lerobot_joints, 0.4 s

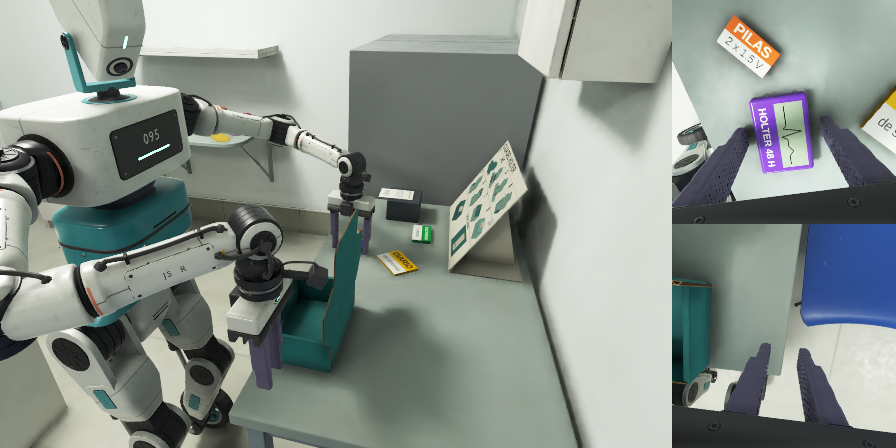R joints 76 47 -74 93 81 -97 44, 499 -263 127, 0 0 -100, 0 -100 0, 32. L joints 61 53 -72 87 74 -84 114, 492 336 14, 0 0 -100, 99 -14 0, 86. Torso joints 377. Base. Camera 728 -693 650, -23 85 -47, 97 26 0
{"right_j1.pos": 76.4, "right_j2.pos": 47.1, "right_j3.pos": -73.5, "right_j4.pos": 92.8, "right_j5.pos": 81.1, "right_j6.pos": -96.7, "right_j7.pos": 44.0, "right_grip.pos": 25, "left_j1.pos": 61.3, "left_j2.pos": 52.9, "left_j3.pos": -71.7, "left_j4.pos": 86.7, "left_j5.pos": 73.6, "left_j6.pos": -84.1, "left_j7.pos": 113.6, "left_grip.pos": 67, "t1.pos": 376.6, "forward.pos": 0.0, "left.pos": 0.0, "turn_left.pos": 0.0}

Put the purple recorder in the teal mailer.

{"right_j1.pos": 76.3, "right_j2.pos": 47.1, "right_j3.pos": -73.5, "right_j4.pos": 92.7, "right_j5.pos": 81.1, "right_j6.pos": -96.7, "right_j7.pos": 44.0, "right_grip.pos": 25, "left_j1.pos": 61.3, "left_j2.pos": 53.0, "left_j3.pos": -71.7, "left_j4.pos": 86.9, "left_j5.pos": 73.5, "left_j6.pos": -84.0, "left_j7.pos": 113.8, "left_grip.pos": 36, "t1.pos": 376.6, "forward.pos": 0.2, "left.pos": 0.1, "turn_left.pos": 0.0}
